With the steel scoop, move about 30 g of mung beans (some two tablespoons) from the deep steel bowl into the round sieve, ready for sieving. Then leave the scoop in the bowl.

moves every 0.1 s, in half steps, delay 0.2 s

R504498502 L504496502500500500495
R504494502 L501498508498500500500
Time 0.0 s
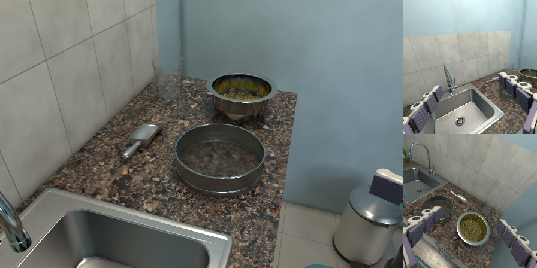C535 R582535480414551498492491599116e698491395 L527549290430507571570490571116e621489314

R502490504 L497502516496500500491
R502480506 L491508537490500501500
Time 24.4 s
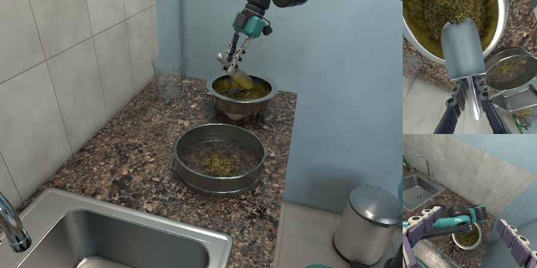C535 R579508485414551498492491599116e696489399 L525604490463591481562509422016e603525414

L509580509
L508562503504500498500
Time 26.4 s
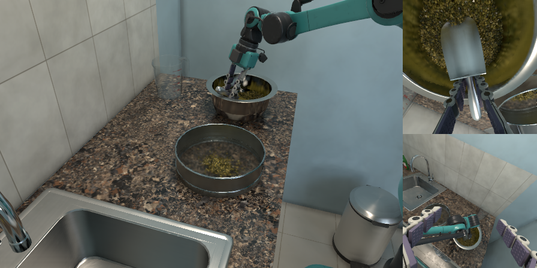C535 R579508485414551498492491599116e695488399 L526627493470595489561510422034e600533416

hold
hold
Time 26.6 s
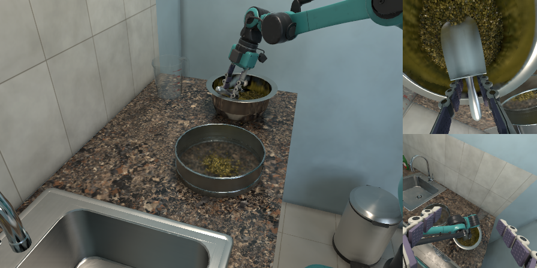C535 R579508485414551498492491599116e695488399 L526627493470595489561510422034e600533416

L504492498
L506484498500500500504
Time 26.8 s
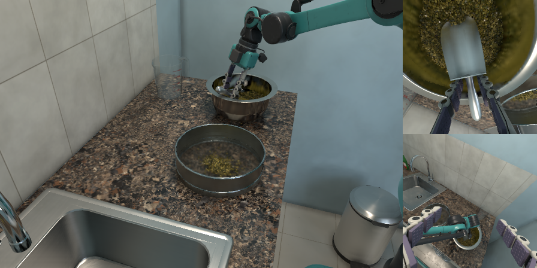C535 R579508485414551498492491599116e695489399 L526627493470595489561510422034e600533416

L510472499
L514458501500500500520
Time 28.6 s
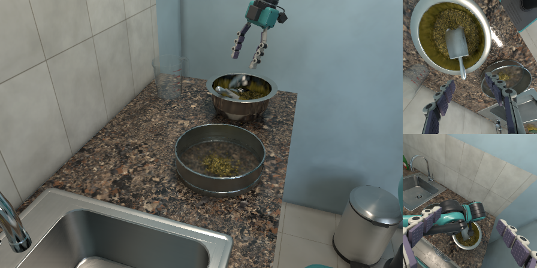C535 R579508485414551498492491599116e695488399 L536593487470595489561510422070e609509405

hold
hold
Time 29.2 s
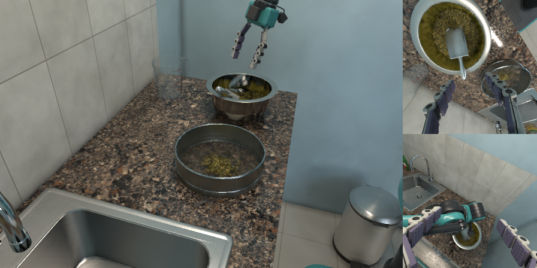C535 R579508485414551498492491599116e695488399 L536593487470595489561510422070e609509405

hold
hold
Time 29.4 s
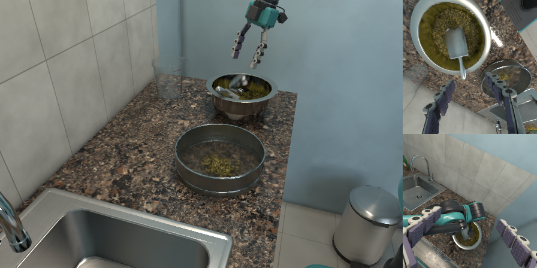C535 R579508485414551498492491599116e695488399 L536593487470595489561510422070e609509405

hold
hold
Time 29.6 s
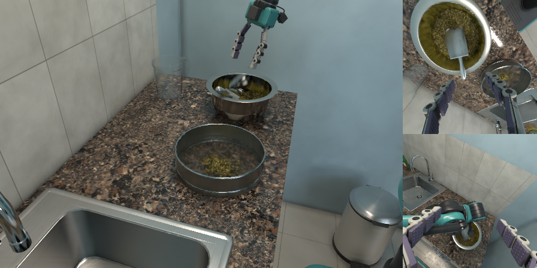C535 R579508485414551498492491599116e695488399 L536593487470595489561510422070e609509405

hold
hold
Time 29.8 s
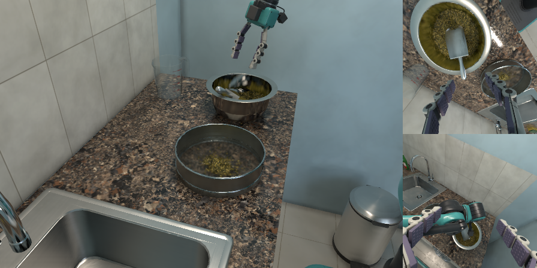C535 R579508485414551498492491599116e695488399 L536593487470595489561510422070e609509405

done
